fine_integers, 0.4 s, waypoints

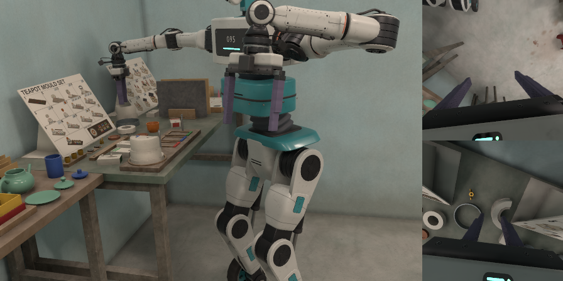R 270 -770 102, 0 2 -100, -62 -79 -1, 50. L 405 421 233, 20 6 -98, -26 97 0, 128. Base. Camera 1024 1227 496, -51 -81 -29, -84 55 -6
27013,-77035,10201,-29551,10208,45,4978,40509,42121,23301,-3792,29057,429,12800,0,0,0

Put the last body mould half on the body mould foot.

26734,-78492,9552,-29385,11150,-2,4978,40520,42131,23293,-3793,29062,435,12800,0,1,-3
